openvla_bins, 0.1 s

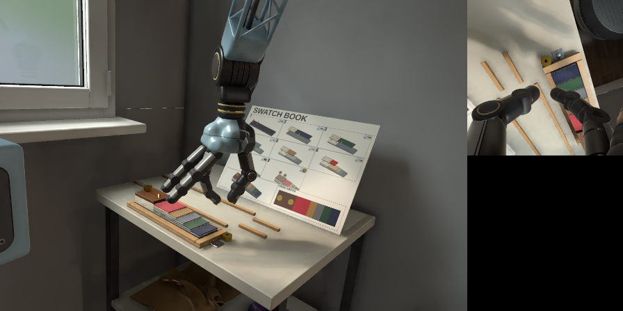R -21 88 733, -9 97 24, -92 1 -38, 15, tips 0 -20 176, 30 125 157, 0 18 178, -30 125 157. Camera 1158, 9 -97 -24

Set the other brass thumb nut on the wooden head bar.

129 139 125 127 133 128 26 128 128 128 128 128 128 128 128 128 128 128 128
